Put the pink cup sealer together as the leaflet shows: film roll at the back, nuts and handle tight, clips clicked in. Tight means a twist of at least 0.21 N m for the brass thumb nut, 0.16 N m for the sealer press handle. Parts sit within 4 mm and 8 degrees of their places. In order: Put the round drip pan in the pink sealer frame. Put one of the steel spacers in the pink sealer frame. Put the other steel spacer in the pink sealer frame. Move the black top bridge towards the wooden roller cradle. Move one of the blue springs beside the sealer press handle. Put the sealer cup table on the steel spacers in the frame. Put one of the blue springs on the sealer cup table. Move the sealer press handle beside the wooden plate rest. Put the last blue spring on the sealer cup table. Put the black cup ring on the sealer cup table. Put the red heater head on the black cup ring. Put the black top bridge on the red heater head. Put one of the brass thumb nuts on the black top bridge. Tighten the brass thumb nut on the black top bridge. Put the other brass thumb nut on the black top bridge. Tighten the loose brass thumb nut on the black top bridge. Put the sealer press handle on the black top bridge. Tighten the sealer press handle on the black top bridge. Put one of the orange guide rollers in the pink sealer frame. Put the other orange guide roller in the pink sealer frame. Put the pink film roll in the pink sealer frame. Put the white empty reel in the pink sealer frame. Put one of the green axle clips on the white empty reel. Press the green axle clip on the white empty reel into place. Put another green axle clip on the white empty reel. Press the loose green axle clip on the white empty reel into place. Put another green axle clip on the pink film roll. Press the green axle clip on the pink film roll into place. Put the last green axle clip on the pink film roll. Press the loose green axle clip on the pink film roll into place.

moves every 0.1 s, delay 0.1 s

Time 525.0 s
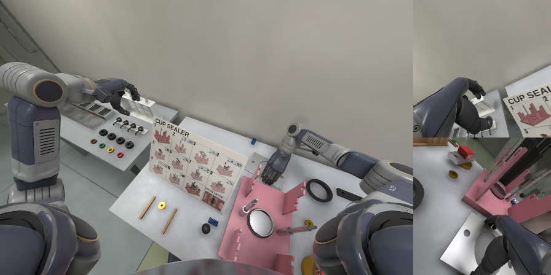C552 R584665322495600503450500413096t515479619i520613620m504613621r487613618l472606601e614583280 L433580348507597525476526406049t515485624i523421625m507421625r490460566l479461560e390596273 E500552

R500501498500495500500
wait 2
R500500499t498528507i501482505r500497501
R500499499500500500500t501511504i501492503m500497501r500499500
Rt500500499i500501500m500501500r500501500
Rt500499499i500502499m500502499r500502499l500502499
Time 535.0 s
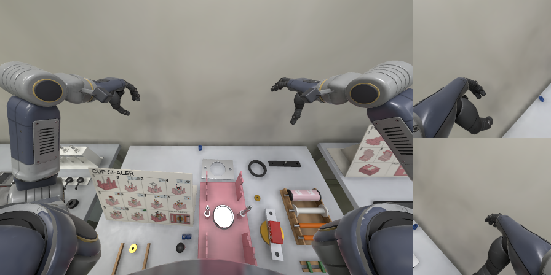C552 R568580349493597524474475593096t515475615i521619616m505619617r488620613l472617593e625572260 L433579348507597525476526406049t515485624i523421625m507421625r490460566l479461560e390596273 E500552

hold
hold
hold
Lt500503501i499496501m499503499
Lt500510501i497488501m498517490
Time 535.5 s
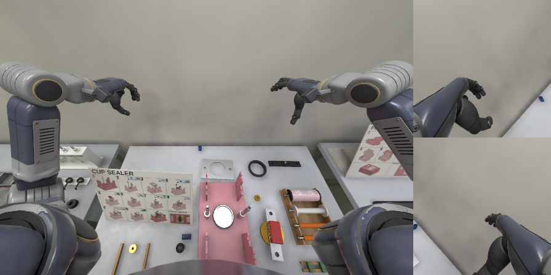C552 R568580349493597524474475593096t515475615i521619616m505619617r488620613l472617593e625572260 L433579348507597525476526406049t515485624i523421625m507421625r490460566l479461560e390596273 E500552

Lt500519500i495481500m499531471
Lt500522498i494481498m500528461
Lt501518498i495485497m502516462
hold
Lt500503499m500501491
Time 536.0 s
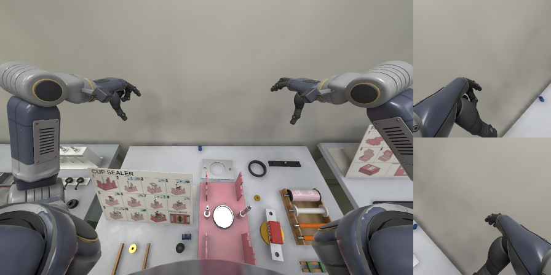C552 R568580349493597524474475593096t515475615i521619616m505619617r488620613l472617593e625572260 L433579348507597525476526406070t515511623i516396624m506456580r490460566l479461560e390596273 E500552

Lm500501497
hold
Rt500500501i500499500
Rt500503502i498497502m499484503r500493503l500499501
Rt501507505i497492505m500450495r499463504l500485509
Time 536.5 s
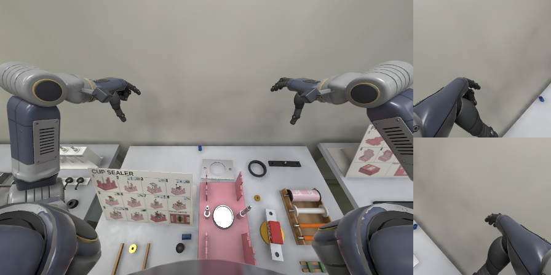C552 R568580349493597524475475593096t515475616i520618617m504616618r488618614l472616593e625572260 L433579348507597525476526406071t515512623i516395624m506457575r490460566l479461560e390596273 E500552

Rt500511506i495489506m501434474r501429481l504445510
Rt502510506i496490505m502446460r502433456l507426483
Rt503507504m502475466r501462452l506443458
Rt500504501m501492481r501490471l503477462
Rm500497492r501499493l500497480
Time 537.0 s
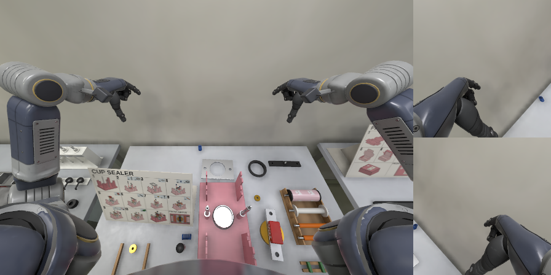C552 R568580349493597524475475593074t517487623i515606623m506545578r489541570l478538567e625572260 L433579348507597525476526406071t515512623i516395624m506457575r490460566l479461560e390596273 E500552

Rt498501500m500499496r501500498l501500497
Rr500500498l501500498
Rl501500498 Le490490493
Le480478484
Rr500500499 Le477470481
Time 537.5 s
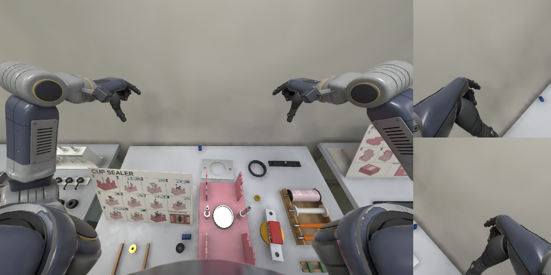C552 R568580349493597524474475593072t515488623i515606623m506544574r490540567l479538561e625572259 L433579348506597525476525406071t515512623i516395624m506457575r490460566l479461560e386591269 E500552

Rl500501499 Le478467480
Le480466479
Le483463480
Le486461481
Le490459483
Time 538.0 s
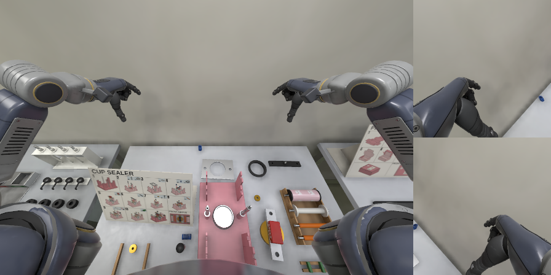C552 R568580349493597524474475593072t515488623i515606623m506544574r490540566l479539560e625572260 L433579348506597525476525406071t515512623i516395624m506457575r490460566l479461560e376571259 E500552

Le493461484
hold
hold
hold
hold
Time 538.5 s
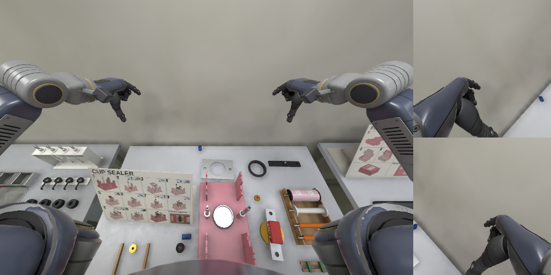C552 R568580349493597524474475593072t515488623i515606623m506544574r490540566l479539560e625573260 L433580348507597525476526406071t515512623i516395624m506457575r490460566l479461560e374562254 E500552

L502502499500501500500t500498501i499502501
L509513498499506500500t500485502i499515502e501504503
L516526498498511501500t500484499i499518498
L522537497496515501500t500487498
L526544496495517501500t500492493i500507492
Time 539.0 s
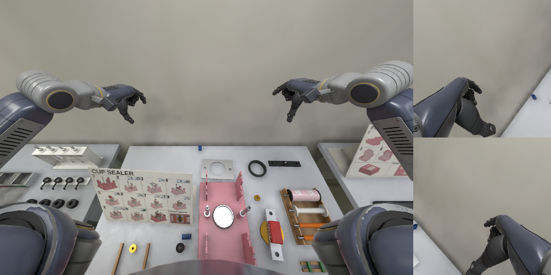C552 R568580349493597524475475593072t515488623i515606623m506544574r490540566l479539560e625572260 L439590347509598520462522410046t515496623i515413623m506457575r490460566l479461560e375567257 E500552

L528546496496518501500t500496494i500504493e507523514
L529546496496518501500t500497495i500503494e508521516
L529546496496518501500t500498498i501500500e510522518
L528546496495518501500t501493498i501505500m500500498r500500498l500500499e511522519
L528546496495517501500t499499497i500500499m500499500r500499500l501500500e514521521
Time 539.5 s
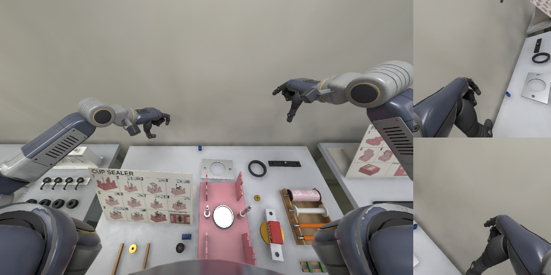C552 R568580349493597524475475593072t515488623i515606623m506544574r490540566l479539560e625572260 L455616345512599507433513427037t515489617i515417617m506457574r490460566l478461560e379579266 E500552

L528546495495517501500t500500497r500499500e516521522
L528546496496518501500m500500501r500500501e518520523
L529546496496518501500e520520524
L529546496496518501500e524520525
L528546496496518501500e527519525
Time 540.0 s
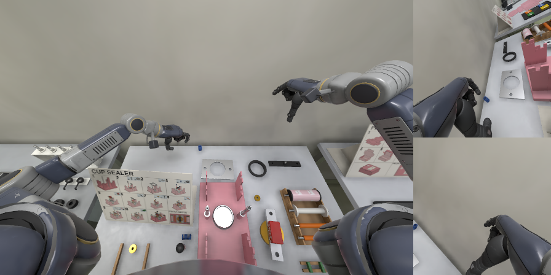C552 R568580349493597524475475593072t515488623i515606623m506544574r490540566l479539560e625572260 L471642343510599494412506453037t515489614i515417615m506456574r490460566l479461560e390590278 E500552

L528546496496518501500e530518525
L529546495496517501500e533518525
L529545496496517501500e538518525
L528545496496518501500e543516525
L527544496496517501500e546513524
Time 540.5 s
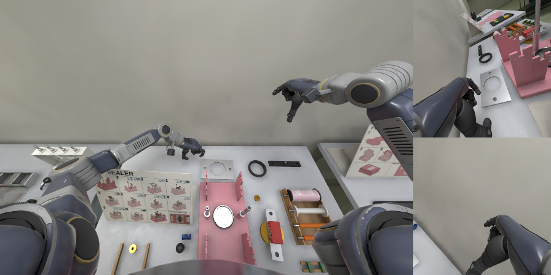C552 R568580349493597524475475593072t515488623i515606623m506544574r490540566l479539560e625572259 L486668341504598483401502485037t515489614i515417615m506456574r490460566l479461560e409600292 E500552

L525540496496515501500e547511521
L520532497497512501500e542508515
L513522498499509500500e532504511
L506511498e517502506
L501502499500501500500e506501502
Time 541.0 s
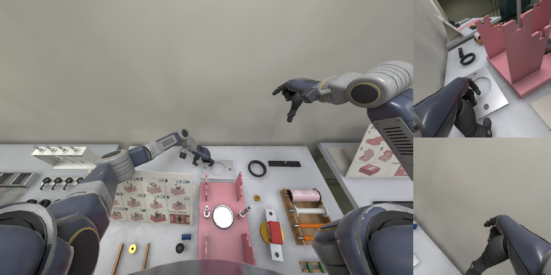C552 R567580348493597524475475593072t515488623i515606623m506544574r490540566l479539560e624572259 L495683339499597477400500505037t515489614i515417615m506456574r490460566l479461560e427604299 E500552

Le502500501
L498499500
hold
hold
R494514498498494500500t500511502i500486502
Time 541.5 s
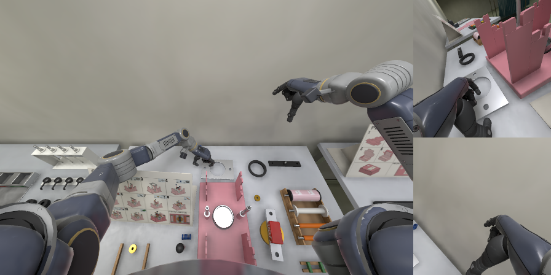C552 R568580349493597524475475593072t515488623i515606623m506544574r490540566l479539560e625572259 L495683340499597477400500505037t515489614i515417615m506456574r490460566l479461560e428604300 E500552

R488530497496488501500t500515501i500482498
R485542496494485501500t500514501i500484496e494525499
R485548495493483501500i500492493e493524499
R485550494493481501500i500495493e491525501
R485551493493481501500t500499497e490525503
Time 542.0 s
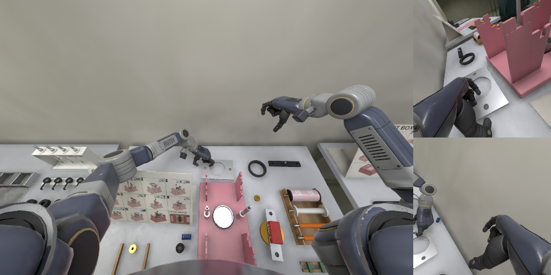C552 R560603346486599510449484584045t515505625i515584618m506544574r490540566l479539560e621585259 L495683340499597477400500505037t515489614i515417615m506456574r490460566l479461560e428604300 E500552

R485551494493482501500t500502495e489522507
R485551494493482501500t500504492e488519510
R484551494492481501500t500504493
R484551494492481501500t500504496i500499500
R485551494493481500500t500505501i500495499m500500499r500500499l500500499
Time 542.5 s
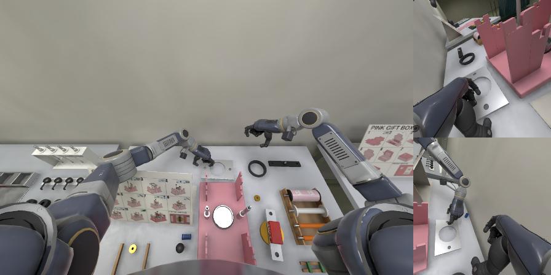C552 R552632343484598490422494563039t516509617i515583615m506544574r490540566l479539560e614596264 L495683340499597477400500505037t515489614i515417615m506456574r490460566l479461560e428604300 E500552

R485551494493482500500t500500499i500501499m500499500r501500500e484512521
R484551495493482501500t500500497i500502500r500500501e482510525
R484551495493481501500m500500501r500500501e478510527
R484551494493482501500l500500501e474510530
R484551494493482501500e470509531
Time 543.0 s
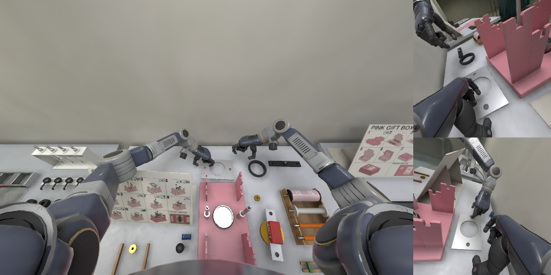C552 R544660339489595471405499532038t516511614i515583615m506544574r490540566l478539559e603603277 L495683340499597477400500505037t515489614i515417615m506456574r490460566l479461560e428604299 E500552

R485549495494482500500e466507533
R486544495494484500500e462505533
R489534496495488500500e465503527
R493524497497492501500e472501519
R497512497499496500500
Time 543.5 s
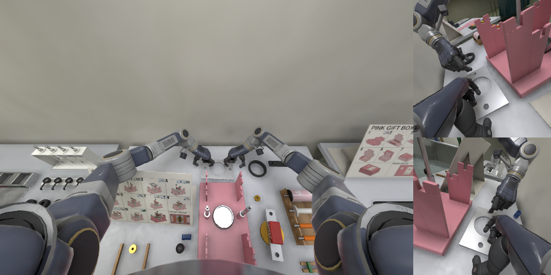C552 R538682336497591459400499506038t516511614i515583615m506544575r490540567l478539560e586605292 L496683339499597477400500505037t515489614i515417615m506456574r490460566l479461560e428604299 E500552

hold
R500499499
hold
R499501500 L501501499
R493510501500499500500 L505509499501499500500
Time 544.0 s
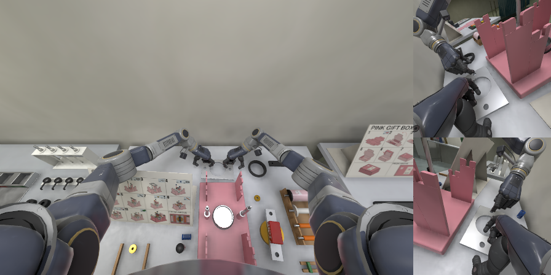C552 R538683337498591459400500506038t516511614i515583615m506544575r490540567l478539560e584605293 L496683340499597477400500505037t515489614i515417615m506456574r490460566l479461560e428604299 E500552

R488519501 L509518498
R490521501 L507521498
R495517502 L503518499
R498509501 L501509500
L500502499
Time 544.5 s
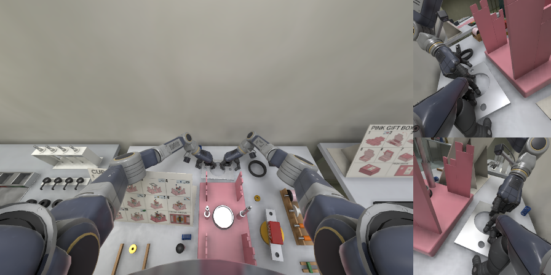C552 R534692338498591459400500505038t516511614i515583615m506544575r490540567l478539560e572607297 L499692339499597478400500505037t515489614i515417615m506456574r490460566l479461560e436607299 E500552

Rt499500500
hold
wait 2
R500501497501499500500t501507493i501492493 L500501499t501493493i501508493
R500503495t501512493i501488493 L501503498t502488493i502512493
R500503495i501490494 L501504497i502510494
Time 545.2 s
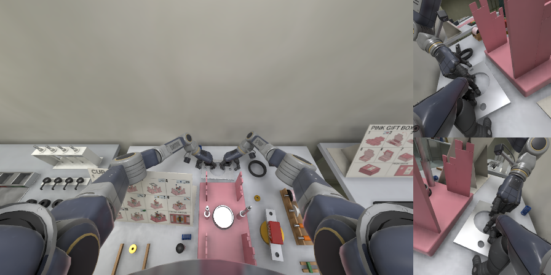C552 R534693338498592460400500504031t516515610i516578611m506544575r490540567l478539560e573607297 L499693340499598478400500504031t516485610i516422611m506456574r490460566l479461560e437607299 E500552

R500502496t500505499i499503500 L500503497t500497500i499497500
R500502497t499498502i500501500m500500498r500500498l501500499 Lt499502503i500498501m500500498r500500498l500500499
Rm500500497r500500497l501500497 Lm500500497r500500497l500500497
Rm500500497 Lt500501500i501502498m500500497
Rt500499500i500499499m500500497r500500497l500500497 L500501499i500502498m500500497r500500497l500500497
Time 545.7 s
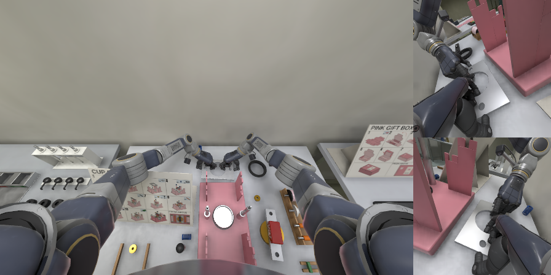C552 R534694337498592460400500504029t516517609i516578609m506544572r490540564l479539558e572607297 L499694339499598478400500504029t515484609i516422610m506456572r490460564l479461558e437607299 E500552

Rm500500497r500500497 Li500501499m500500497
Ri500499499l500501498 Lt500498498i500502499r500499498l500499498
Rt500502500i501497499r500501498 Lt500495498i500504498
Rt500510499i501490497m500500499 Lt501488497i502510496m500500499r500499499
Rt501519496i503483494m500500498r500501498l500500499 Lt501481495i503517493m500500498r500499498l500500499
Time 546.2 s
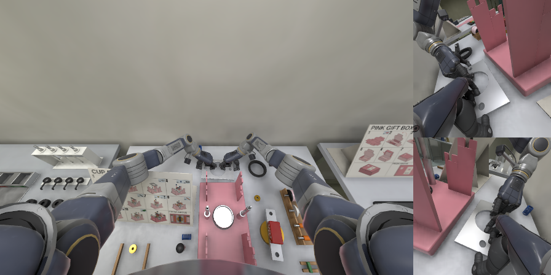C552 R534694337498592460400500503028t516517608i516576608m506544569r490541561l479540555e572607297 L499694339499598478400500504027t516482607i516425607m506456569r490459561l479460555e438607299 E500552

Rt501523494i503480492m500500497r500501497l500501498 Lt502477494i504520492m500500497r500499497l500499498
Rm500500497 Lm500500497
Rt502523491i504479490m500500497r500501497l500501498 Lt502476492i504522491m500500497r500499497l500499498
R500499497l500501498 L500498498499500500500m500499498l500500498
R500494498m500501498r500501498 L500493498m500499498l500500498
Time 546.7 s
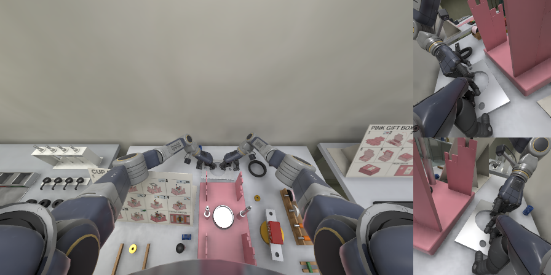C552 R534694337498592460400500503026t516519608i516575608m506544564r490542557l478542552e573607297 L499694339499597477400500504026t517481608i518425608m506456564r490458557l478458552e438607299 E500552

R500488498 L500487498
R499484498 L500484499
R499484498 L500483499
R499485499 L500484498
R500487499 L500486498e493494503
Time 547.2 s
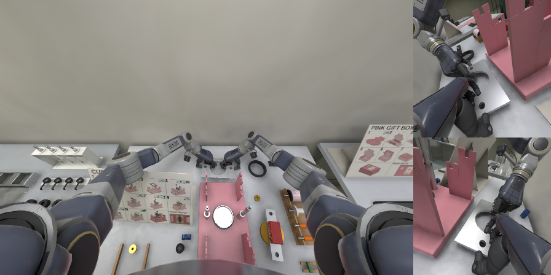C552 R534687337498592460400500504027t517518608i517575608m506545563r490543556l478542551e579607294 L499687339499597477400500504026t517481608i518425608m506455563r490457557l478459551e432606299 E500552

R500492499 Le497495503
L500496499
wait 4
R499498499
hold
hold
R498482500e508492502 L500482498
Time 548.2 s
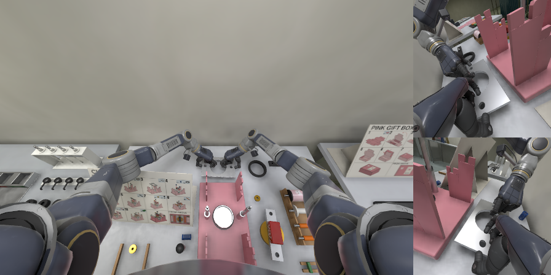C552 R534685337498592460400500504027t517518608i517575608m506545563r490543556l478542551e581607294 L499685339499597477400500504026t517481608i518424608m506455563r490457557l478459551e431605299 E500552

R498465501e517488502 L500465499
R498453501500500500500 L500454499
R499449499 L500449497
R499446497499500500500 L501446496e482478507
R499447495 L501447495e484476507
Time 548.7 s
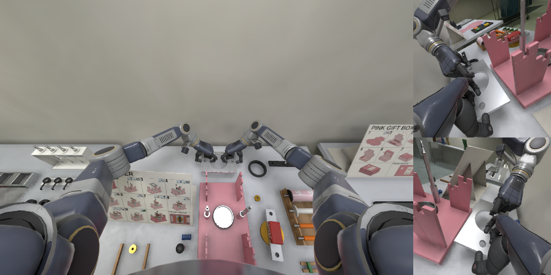C552 R534665337499592460400500503027t516518608i517575608m506545563r490543556l478542551e592600292 L499665339499597477400500504026t517481608i519425608m506455563r490457557l478459551e420596301 E500552

R499448491 L501448491500500500500e484478504
R499449485500500500500 L501449484e483481501
R500453476e521488490 L501453475e481483498
R500458468500499500500e521491485 L501457468500500500500e481485496
R500465462e520495481 L502465460500499500500e481488493
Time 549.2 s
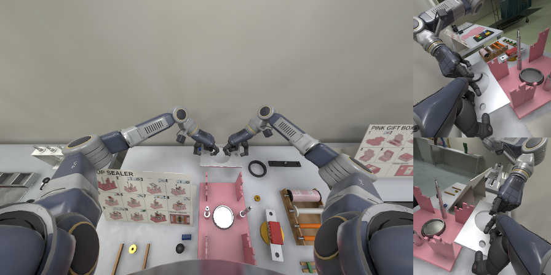C552 R534639329499592460400500503027t516518608i517575608m506545563r490543556l478542551e603593286 L499639331499598478400499504026t517481608i519425608m506455563r490457557l478459551e410586301 E500552

R501471457500499501500e518499476 L502472456e482492492
R501479453e517503473 L502479452500499499500e483493490
R501484451500499500500e515504470 L502484450501499500500e485495491
R501487450500499500500e513505469 L502487448501499500500e488496491
R501489449500499500500e511505467 L502489448e490496493
